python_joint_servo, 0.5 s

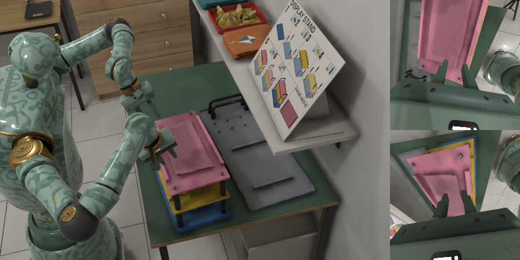R joints 112 67 -82 122 -111 94 -72, 478 -243 304, 30 28 -91, -93 -12 -35, 32. L joints 117 14 -86 111 114 -100 45, 453 -41 305, 37 -19 -91, -93 -13 -36, 33. Torso joints 254. Base. Camera 448 -1158 1237, 10 73 -67, 98 -19 -7
right.servo_j([1.956, 1.173, -1.434, 2.121, -1.932, 1.646, -1.260])
right.gripper.move(0.032)
left.servo_j([2.049, 0.242, -1.508, 1.945, 1.996, -1.747, 0.793])
left.gripper.move(0.033)
torso.move(0.254)
base.move(0.000, 0.000, 0.000)

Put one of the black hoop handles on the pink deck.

right.servo_j([1.947, 1.169, -1.427, 2.091, -1.897, 1.641, -1.286])
left.servo_j([2.050, 0.273, -1.505, 1.943, 2.007, -1.739, 0.806])
